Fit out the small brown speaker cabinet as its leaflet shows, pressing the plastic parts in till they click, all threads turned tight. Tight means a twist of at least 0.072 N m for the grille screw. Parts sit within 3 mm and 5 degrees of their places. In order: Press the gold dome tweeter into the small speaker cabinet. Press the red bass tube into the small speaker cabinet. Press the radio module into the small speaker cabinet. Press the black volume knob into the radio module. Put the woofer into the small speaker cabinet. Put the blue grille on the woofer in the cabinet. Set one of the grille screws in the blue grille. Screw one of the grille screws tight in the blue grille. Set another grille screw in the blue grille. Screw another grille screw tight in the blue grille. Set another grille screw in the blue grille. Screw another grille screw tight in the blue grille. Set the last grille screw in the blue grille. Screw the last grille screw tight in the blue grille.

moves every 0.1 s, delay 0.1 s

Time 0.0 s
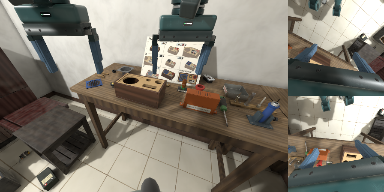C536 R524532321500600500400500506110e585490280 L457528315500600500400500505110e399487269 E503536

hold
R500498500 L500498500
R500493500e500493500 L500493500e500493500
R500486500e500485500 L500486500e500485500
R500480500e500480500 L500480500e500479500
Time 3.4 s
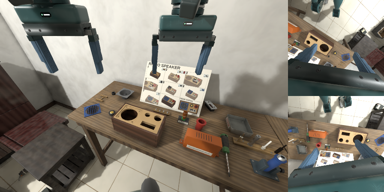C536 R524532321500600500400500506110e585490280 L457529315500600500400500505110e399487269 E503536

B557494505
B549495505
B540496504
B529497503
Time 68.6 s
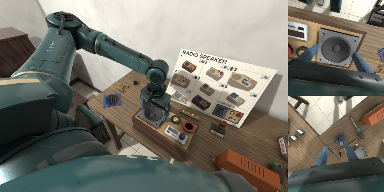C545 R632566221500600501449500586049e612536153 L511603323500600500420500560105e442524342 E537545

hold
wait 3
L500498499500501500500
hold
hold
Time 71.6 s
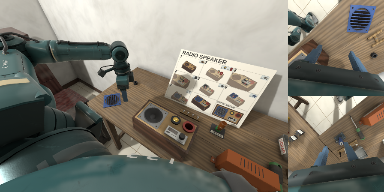C545 R632567221500600501449499586049e612536153 L475597351500600500501500600082e407534326 E537545

L457499533501533500500
L457503533500534500500
L460509532500534501500
L468520526501534501500
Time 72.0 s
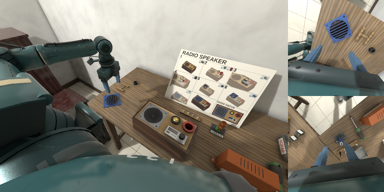C545 R632567221500600501449499586049e612536153 L457598365501600499548500588082e399538319 E537545

L477530519501534501500
L487533510501534500500
L496531504501533500500
L499526501500533500500
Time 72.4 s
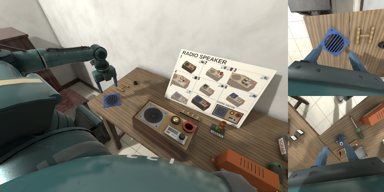C545 R632567221500600501449499586049e612536153 L449610372500600500584500555082e399539318 E537545

L501518500500531500500
L501510500501520500500
hold
L500500500500501500500
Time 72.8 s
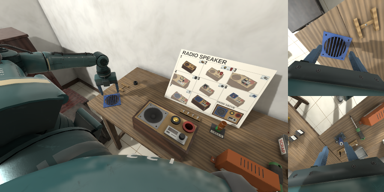C545 R632567221500600501449499586049e612536153 L449617372500600500598500522082e400539320 E537545

hold
hold
L501508493
L503516488
L502522491
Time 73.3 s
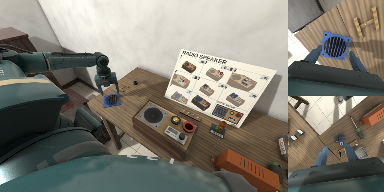C545 R632567221500600501449499586049e612536153 L449618371500600500598500522082e400539320 E537545

L501523497
L500520499500499500500
L500514500
L500507500
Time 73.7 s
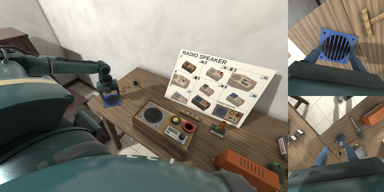C545 R632567221500600501449500586049e612536153 L449627369500600500597500522082e401540321 E537545

hold
hold
L500501500500500500497
L500501500500500500497
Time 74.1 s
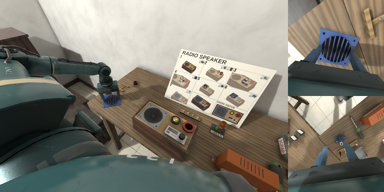C545 R632567221500600501449499586049e612536153 L449628369500600500597500523081e402540322 E537545

L500501500500500500497
hold
L500501500500500500497
hold
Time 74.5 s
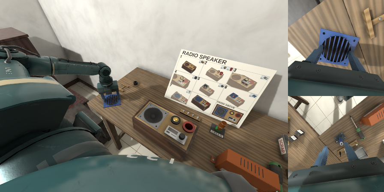C545 R632567221500600501449499586049e612536153 L449628369500600500597500523074e402540322 E537545

L500501500500500500497
hold
L500501500500500500497
hold
L500501500500500500497
L500501500500500500497
L500501500500500500497
L500501500500500500497
L500501500500500500497
L500499500500500500497
L500488500500500500497
L501473500500499500497
L503461498501495500497
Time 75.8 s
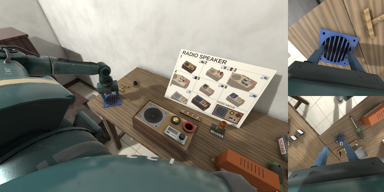C545 R632567221500600501449500586049e612536153 L449627369500600500597500523071e401540321 E537545

L508456494500492500497
L517458487500491500497
L526465481500491500497
L534475475500491500497
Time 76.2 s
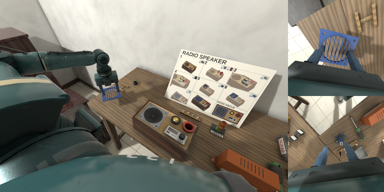C545 R632566221500600501449500586049e612536153 L453609366500600501595500532071e398539317 E537545

L539484472499491500497
L540488471499491500497
L541489470499491499497
Re500500501 L541489470499491499497e521490519
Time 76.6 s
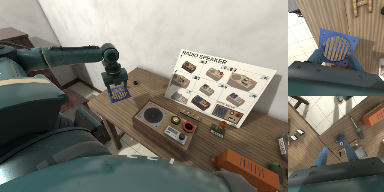C545 R632567221500600501449500586049e612536153 L469601355500600501590500545071e402538322 E537545

L540490470500491500497e524488521
L541489470500490500497e528485522
L540490470499490500497e532486522
L540489471499491500497
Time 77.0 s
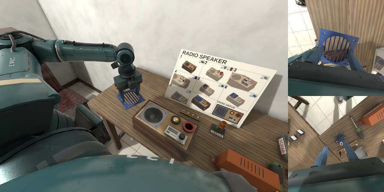C545 R632566221500600501449500586049e612536153 L486596342500600501583500556071e413533331 E537545

L540490471500491500497
L537494473500491499500
L533498476499490499497
L525507481499490499500
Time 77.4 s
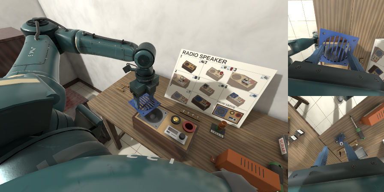C545 R632566221500600501449500586049e612536153 L503592329499600501574500567071e429527339 E537545

L518514487500491499500
L509518493500491500500
L503516498500491500500e508501502
L501509500e502500501
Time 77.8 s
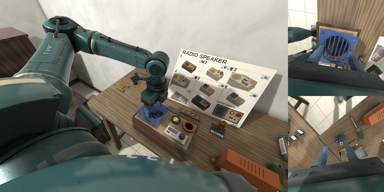C545 R632566221500600501449500586049e612536153 L511596323500600501564500577071e440527342 E537545

L500502501
hold
hold
hold
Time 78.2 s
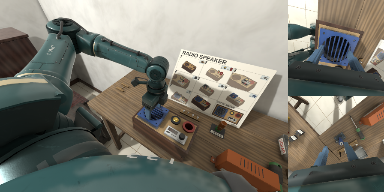C545 R632567221500600501449499586049e612536153 L511599323500600500561500580071e441528343 E537545

L500506499
L500511499499499500500
L500511500
L500508501
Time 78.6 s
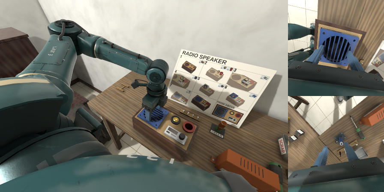C545 R632567221500600501449499586049e611536153 L511602323500600500560500580071e441529343 E537545

L500505500
L500503500
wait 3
L500501500
L500500500500500500510
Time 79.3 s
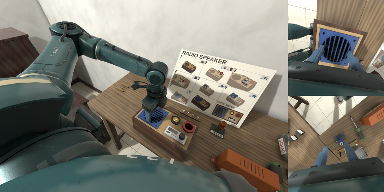C545 R632567221500600501449499586049e612536153 L511604323500600500560500580071e441530343 E537545

L500500500500500500509
hold
hold
hold
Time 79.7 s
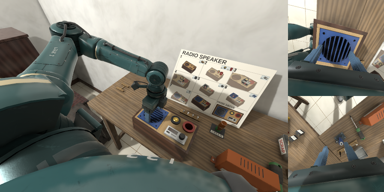C545 R632567221500600501449499586049e612536153 L511604323500600500560500580080e441530343 E537545

hold
L500486500500499500500
L502473501500496500460
L513468506500486500460
L525473511500476500460e522484501
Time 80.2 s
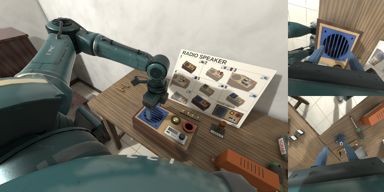C545 R632567221500600501449499586049e612536153 L512597324500600500556500583067e441528343 E537545

L537488517500471500460
L542505520500470500464
L544515520499470500500
L545518520500470500500
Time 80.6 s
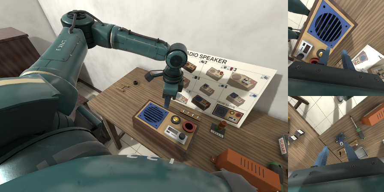C545 R632566221500600501449500586049e612536153 L527593331500600500517500599031e453524344 E537545

L544519520500470500500e543509499
L543520520500470499500e543508496
L539521519501470499500e538511495
L534522516501470500500e535513493
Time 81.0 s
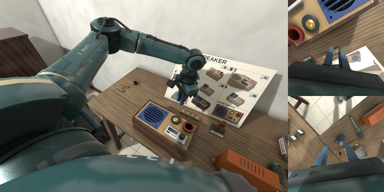C545 R632566221500600501449500586049e612536153 L546601339500600499473501596017e471527343 E537545

L526523512500470500500
L517524508500470500500
L509521504501470499500
L503518501501472499500
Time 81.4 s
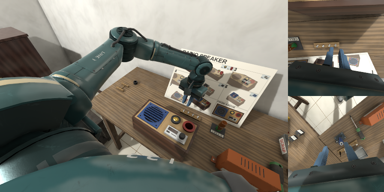C545 R632566221500600501449500586049e612536153 L556610344499600499434500575017e484533340 E537545

L500510501500483500500
L500504500500494500500
L500500500
hold
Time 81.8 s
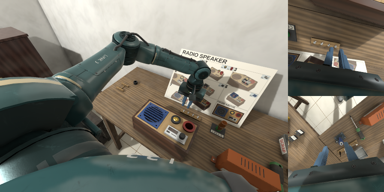C545 R632566221500600501449499586049e612536153 L556614344500600500419500559017e485536340 E537545

hold
hold
L500510500
L500519500
L500523499
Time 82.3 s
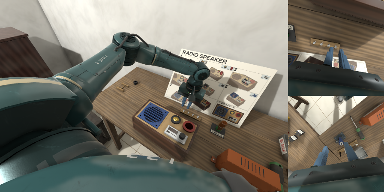C545 R632566221500600501449499586049e612536153 L556616344500600500420500559017e485536340 E537545

L501520500e504509498
L500517500e504506498
L500512500
L500506500
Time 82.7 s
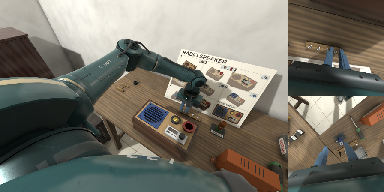C545 R632566221500600501449499586049e612536153 L556625344500600500420500560017e487541339 E537545

hold
hold
L500500500500500500483
hold
hold
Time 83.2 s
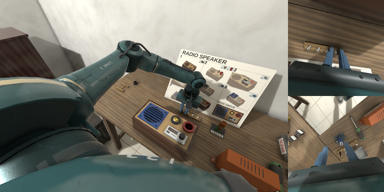C545 R632566221500600501449499586049e612536153 L556626344500600500420500560013e487542339 E537545

hold
hold
hold
L499487499500501500500
L496474499500504500500
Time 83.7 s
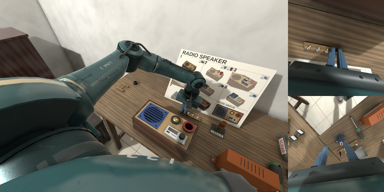C545 R632566221500600501449499586049e612536153 L556626344500600500420500560008e487542339 E537545

L485465499500512500500
L474463497500521500500
L464465497500526500500e461475509
L459471495500526501500
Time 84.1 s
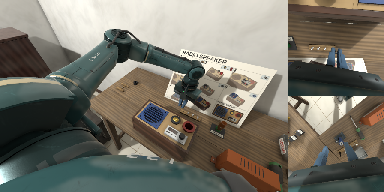C545 R632566221500600501449499586049e612536153 L548611343501600500435500576008e479535342 E537545

L456474495500526501500
L454475495500526500500
L454475495499526500500
L455476495499527501500
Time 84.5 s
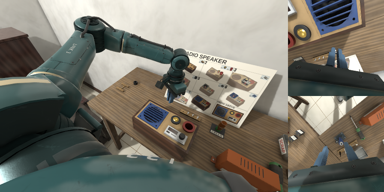C545 R632566221500600501449499586049e612536153 L530599341501600501468500595008e459527344 E537545

L459479495500527501500
L462485496500526501500e461495492
L468496497500526501500
L475507497500526501500
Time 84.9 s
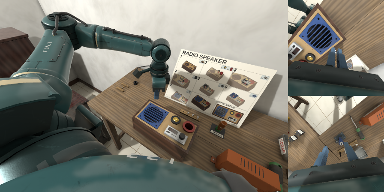C545 R632566221500600501449499586049e612536153 L513592339501600500506500600008e440525342 E537545

L486514498500526500500
L495515499500524500500
L500510500500515500500
L501504501500505500500
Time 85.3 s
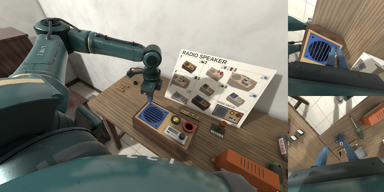C545 R632566221500600501449499586049e612536153 L507597338500600500541500591008e434528341 E537545

hold
L500500500
hold
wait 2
L500508500501500500500
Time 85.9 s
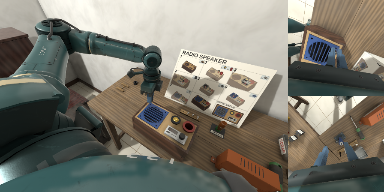C545 R632566221500600501449499586049e612536153 L508597338500600500543500590008e434528341 E537545

L500516500
L500516499501500501500
L500511500502500501500
L500506500e504499501
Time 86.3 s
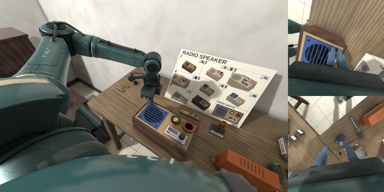C545 R632566221500600501449500586049e612536153 L508603338499600502543499590008e435530341 E537545

Le501497500
hold
hold
hold
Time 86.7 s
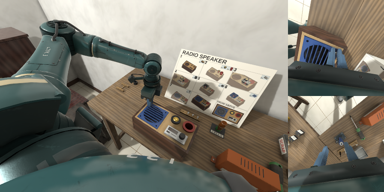C545 R632566221500600501449500586049e612536153 L508603338499600503543498590008e436529342 E537545

L500501501498525500500
L501500502497550500500
L502500502498560500500e501499500
L502500502500560500500
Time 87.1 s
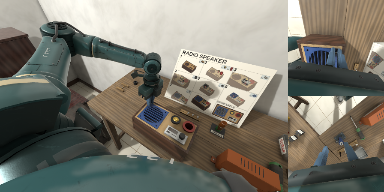C545 R632566221500600501449499586049e612536153 L508603339500600500579500562008e436530342 E537545

L503500502500561500500
L503500501500561500500e502500501
L503500501501561499500
L503499500501553499510
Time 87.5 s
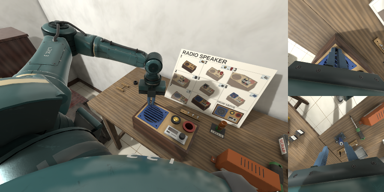C545 R632566221500600501449499586049e612536153 L509603339500600500597500478008e437530342 E537545

L501499501500511500505e500497500
L499499501500466500500
L498500500500444500500
L497500500500440500500
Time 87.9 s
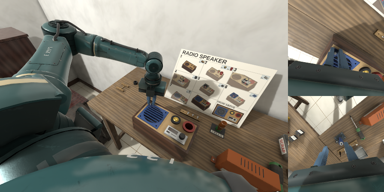C545 R632566221500600501449499586049e612536153 L509603339500600500598500480013e437529342 E537545

L497500500500439500500e496498499
L498500499500439500500
L498500498500439500500
L498500498500448500487
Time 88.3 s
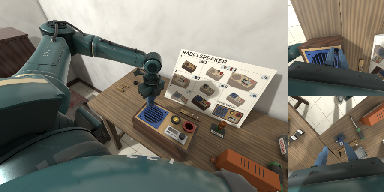C545 R632566221500600501449499586049e612536153 L508603339500600500577500564013e436529342 E537545

L499500500500488500500e500499500
L501500501500533500500
L502500502500556500500
L503500501500561500500e504498501
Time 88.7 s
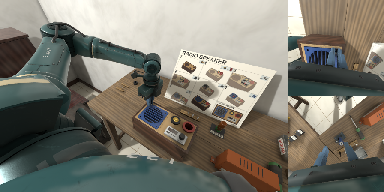C545 R632567221500600501449499586049e611536153 L508604339500600500578500562008e435530342 E537545

L503500501500561500500
L503500500500562500500
L503500500500561500500e501499500
L503500499500552500510
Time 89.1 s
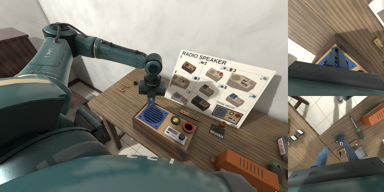C545 R632567221500600501449500586049e611536153 L509604339500600500597500477008e437531342 E537545

L501500500500511500505
L499500501500467499500
L497501501500444500500e496498499
L497500500500440500500
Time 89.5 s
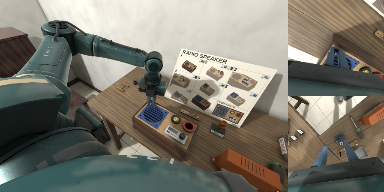C545 R632566221500600501449499586049e612536153 L509603339500600500598500480013e437529342 E537545

L498500500500439500500
L497500499500438500500e497501500
L497500499500439500500
L498500498500448500487e498497499
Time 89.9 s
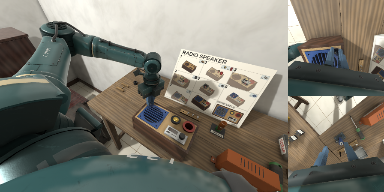C545 R632567221500600501449499586049e612537153 L508604339500600500577500564013e436531341 E537545

L500501499500489500500
L502499501500533500500
L503499501500556500500
L503499501500562500500e502497501
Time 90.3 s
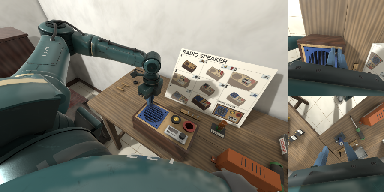C545 R632565221500600501449500586049e612536153 L508603339500600500578500563008e435529341 E537545

L503499500500561500500
L503499500500561500500
L503499499500561500500
L503499498500553500510e504499501
